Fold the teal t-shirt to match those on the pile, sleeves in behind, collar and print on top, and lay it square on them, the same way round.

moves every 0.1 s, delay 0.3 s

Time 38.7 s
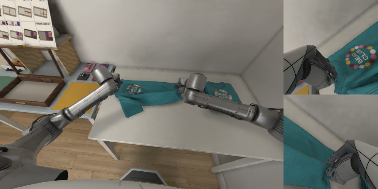C551 R562646375500600503509497600000t519551631i525561636m505558635r489555632e627592289 L458645385500600503491503400000t518456634i525445635m507446635r489445632e398619295 E506550

Rt503530482
Rt503530482
Rt503530482
Rt503530482
Rt503530482
Rt503530482
Rt503530482
Rt503530482
Rt503530482
Rt503530482
Rt503530482
Rt503530482
Rt503530482
Rt503530482
Rt503530482
Rt503530482
Rt503530482
Rt503530482
Rt503530482
Rt503530482
Rt503530482
Rt503530482
Rt503530482
Rt503530482
Rt503530482
Rt503530482
Rt503530482
Rt503530482
Rt503530482
Rt503530482
Rt503530482
Rt503530482
Rt503530482
Rt503530482
Rt503530482
Rt503530482
Rt503530482
Rt503530482
Rt503530482 Lt500496499i499503499
Rt503530482 Lt500496499
Rt503530482 Lt500496499
Rt503530482 Lt501497499
Rt503530482
Rt503530482
Rt503530482
Rt503530482
Rt503530482 Li500502499
Rt503530482
Rt503530482
Rt503530482
Rt503530482 Lt500496499i499503499
Rt503530482 Lt500496499
Rt503530482 Lt500496499
Rt503530482 Lt500496499
Rt503530482 Lt500496499
Rt503530482 Lt500496499
Rt503530482 Lt500496499
Rt503530482
Rt503530482 Lt501497498
Rt503530482 Li500502499
Rt503530482 Li500503499
Rt503530482 L500499498t500499500i499500500m500498500r500498500
Rt503530482 L501500497t498508501i501491501m500490501r500490500
Rt503530482 L503501496t497518501i501483501m501476503r500480500
Rt503530482 L505503494t497520500i500480500m499483500
Rt503530482 L506505492i499485499m499487498r500489500
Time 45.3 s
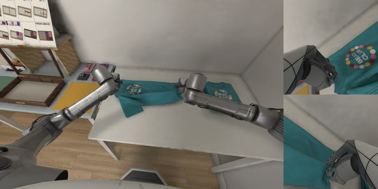C551 R562646375500600503509497600000t519551631i525561636m505558635r489555632e627592289 L458645385500600503491503400000t518456634i525445636m507446635r489444631e397619295 E506550

Rt503530482 L507507490r500494500
Rt503530482 L507509490r500496500
Rt503530482 L506510490
Rt503530482 L505511491
Rt503530482 L504511493
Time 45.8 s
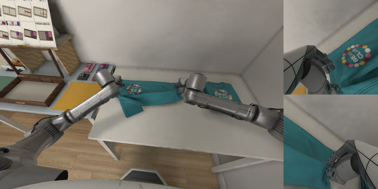C551 R562646375500600503509497600000t519551631i525561636m505558635r489555632e627592289 L461648382500600503491503400038t514477634i525422635m506422635r489423632e399621293 E506550

Rt503530482 L503512494
Rt503530482 L502513495
Rt503530482 L502512497
Rt503530482 L501511498
Rt503530482 L500510498
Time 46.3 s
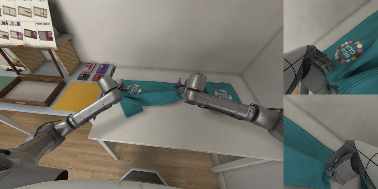C551 R562646375500600503509497600000t519551631i525562636m505558635r489555632e627592289 L464655378500600503491503400040t514477634i525421635m506421635r489421632e401625289 E506550

Rt503530482 L500508499
Rt503530482 L500506499
Rt503530482 L500505499
Rt503530482 L500503499
Rt503530482 L500502499
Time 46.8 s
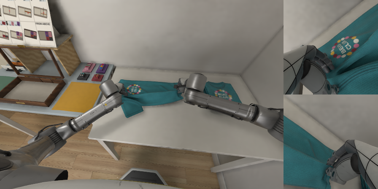C551 R562646375500600503509497600000t519551631i525562636m505558635r489555632e627592289 L464660377500600503491503400040t514477634i525421635m506421635r489421632e401627287 E506550

Rt503530482
Rt503530482
Rt503530482
Rt503530482
Rt503530482
Rt503530482
Rt503530482
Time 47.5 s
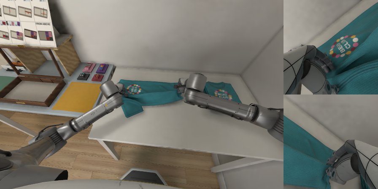C551 R562646375500600503509497600000t519551631i525562636m505558635r489555632e627592289 L464661378500600503491503400040t514477635i525421635m506421635r489421632e402627287 E506550

Rt503530482
Rt503530482 Lt500500501
Rt503530482
Rt503530482
Rt503530482 L499503499
Rt503530482
Rt503530482
Rt503530482
Rt503530482
Rt503530482
Rt503530482 Lt500500499
Rt503530482
Rt503530482
Rt503530482
Rt503530482 Lt500498500i500501500r500502500
Rt503530482 Lt500493500i500504500m500501500r500505500
Rt503530482 Lt501489498i499506499m500503499
Rt503530482 Lt501490498i499505499r500504500
Rt503530482 Lt500495499m500503500r500503500
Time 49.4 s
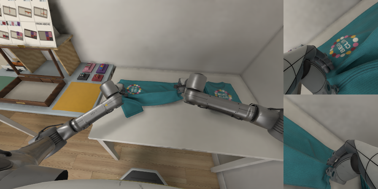C551 R562646375500600503509497600000t519551631i525562636m505558635r489555632e627592289 L464662378500600503491503400040t514477634i525422635m506421635r489422632e402627287 E506550

Rt503530482 Lt499501501m500501501
Rt503530482 Lt499503502i500500501r500502500
Rt503530482 Lr500502500
Rt503530482 Lt499504501m500501500r500502500
Rt503530482 Lt499503501i501501500m500502500r500503500
Rt503530482
Rt503530482 Lt499503501
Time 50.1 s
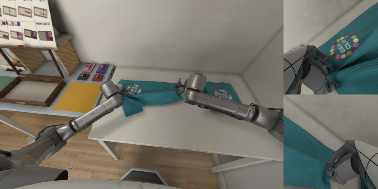C551 R562646375500600503509497600000t519551630i525562636m505558635r489555632e627592289 L464662378500600503491503400026t516468633i524427635m506425635r489429632e402627287 E506550

Rt503530482 Lm500501500
Rt503530482 Lr500501500
Rt503530482
Rt503530482
Rt503530482
Rt503530482m501489494r500499500
Rt503530482
Rt503530482
Rt503530482
Rt503530482
Rt503530482
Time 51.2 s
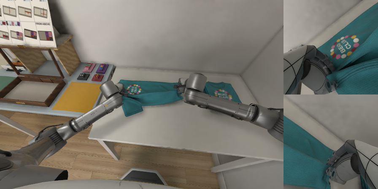C551 R562646375500600503509497600000t519551630i525562636m506558635r489554632e627592289 L464662378500600503491503400024t516468633i525428635m506427635r489432632e402627287 E506550

Rt503530482 Lt499505501i500499500m500499500r500497500
Rt503530482 Lt499507501i500497500m500497500r500493500
Rt503530482 Li500496500m500496500r500491500
Rt503530482 Lt499507501
Rt503530482 Lt499507501
Rt503530482 L500502499t499503501i500502501m500502501r500502500
Rt503530482i495474488 Lt500497500i500502500m500501500r500505500
Rt503530482 L499502499t501491498i499505499m500502499r500505500
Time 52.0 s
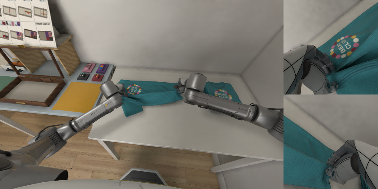C551 R562646375500600503509497600000t519551630i525562636m506558635r489554632e627592289 L464662378500600503491503400031t515471634i525424635m506423635r489423632e402627287 E506550

Rt503530482m499488494 Lt501488498i499506499m500503499r500504500
Rt503530482 Lt501487496i499507498m500504499
Rt504530482 Lt501486496i499508498m500504499r500502500
Rt504530482 L500500499t500493498i500505499m500503500r500502500
Rt504530482 Lt499497500r500502500
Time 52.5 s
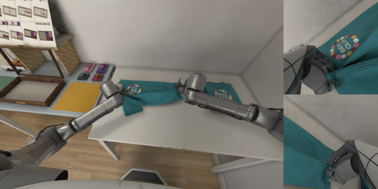C551 R562646375500600503509497600000t519551631i526561636m505558635r489554632e627592289 L464662378500600503491503400015t517460631i524431634m506428634r489429632e402627287 E506550

Rt504530482 L500500500t499497499i500504499m500502500r500502500
Rt504530482 Lt499496499m500503500r500503500
Rt504530482 Lt500492497i499506498m500504499
Rt504530482 L500500500t500490496i499508498m500504499
Rt504530482 Lt501481492i499513496m500506498r500501500
